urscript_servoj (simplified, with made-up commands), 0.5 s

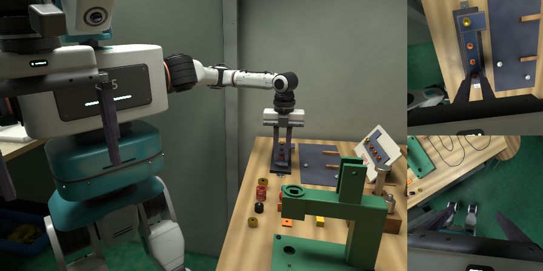R joints 124 38 -91 112 -57 98 -104, 349 -132 306, 0 0 -100, 0 -100 0, 128. L joints 110 127 -110 121 78 -93 -56, 190 543 51, 0 0 -100, 79 61 0, 25. Torso joints 321. Base. Camera 745 -165 485, -77 53 -37, 58 81 -5
right: servoj([2.1703, 0.6621, -1.5856, 1.9529, -0.9960, 1.7137, -1.8109])
right: rq_move(0)
left: servoj([1.9201, 2.2149, -1.9252, 2.1090, 1.3541, -1.6151, -0.9829])
left: rq_move(206)
set_torso([0.321])
set_base([0.000, 0.000, 0.0000])

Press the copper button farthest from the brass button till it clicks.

right: servoj([2.1714, 0.6617, -1.5848, 1.9515, -0.9947, 1.7152, -1.8116])
left: servoj([1.9310, 2.2146, -1.8832, 2.1171, 1.3756, -1.6621, -0.9821])
left: rq_move(255)
